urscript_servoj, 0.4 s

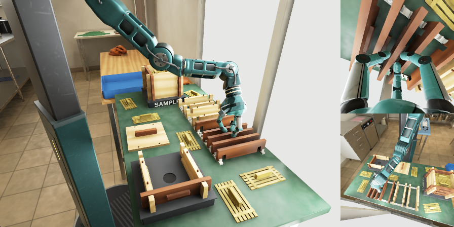R joints 46 38 47 -39 -73 -102, 393 -417 66, 0 1 -100, 44 90 1, 26, tips 0 -28 153, 15 9 152, -16 9 152. Torso joints 811. Base. Camera -263 -769 562, 58 64 -50, 73 -68 -2
servoj([0.8027, 0.6597, 0.8149, -0.6762, -1.2769, -1.7825])
rq_move(211)
set_thumb([0.000, -0.028, 0.153])
set_index([0.015, 0.009, 0.152])
set_middle([-0.016, 0.009, 0.152])
set_torso([0.811])
set_base([0.000, 0.000, 0.0000])

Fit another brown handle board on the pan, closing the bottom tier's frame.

servoj([0.8027, 0.6706, 0.7630, -0.6855, -1.2443, -1.7548])
set_middle([-0.015, 0.009, 0.152])
